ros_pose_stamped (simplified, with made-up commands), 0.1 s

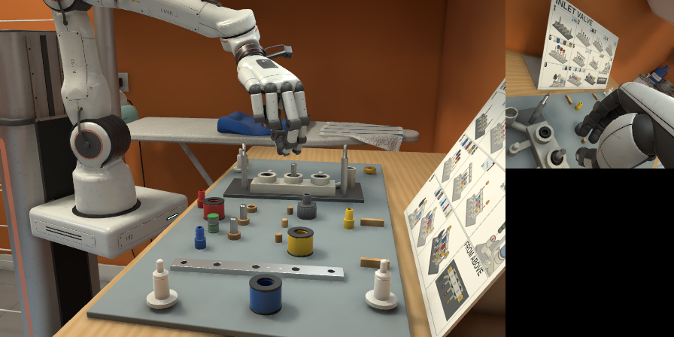R 555 37 123, 16 -9 -98, 80 -57 18, 17, tips 22 47 177, 34 85 178, 9 86 178, -14 57 94, -30 55 85. Base. Camera 957 -792 320, -48 84 -26, 87 50 -1
pose: {position: {x: 0.5553, y: 0.0367, z: 0.1228}, orientation: {x: 0.884, y: 0.459, z: 0.051, w: 0.075}}
gripper: {position: 0.0170}
thumb: {thumb_x: 0.0215, thumb_y: 0.0472, thumb_z: 0.1768}
index: {index_x: 0.0337, index_y: 0.0854, index_z: 0.1779}
middle: {middle_x: 0.0091, middle_y: 0.0855, middle_z: 0.1781}
ring: {ring_x: -0.0139, ring_y: 0.0571, ring_z: 0.0939}
little: {little_x: -0.0303, little_y: 0.0553, little_z: 0.0847}
base: {forward: 0.0000, left: 0.0000, turn_left: 0.000}

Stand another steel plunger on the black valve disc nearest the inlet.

pose: {position: {x: 0.5528, y: -0.0152, z: 0.1243}, orientation: {x: 0.887, y: 0.455, z: 0.041, w: 0.070}}
gripper: {position: 0.0171}
thumb: {thumb_x: 0.0216, thumb_y: 0.0471, thumb_z: 0.1767}
index: {index_x: 0.0337, index_y: 0.0855, index_z: 0.1779}
middle: {middle_x: 0.0090, middle_y: 0.0856, middle_z: 0.1780}
ring: {ring_x: -0.0140, ring_y: 0.0567, ring_z: 0.0937}
little: {little_x: -0.0299, little_y: 0.0554, little_z: 0.0840}
base: {forward: 0.0001, left: 0.0000, turn_left: 0.000}
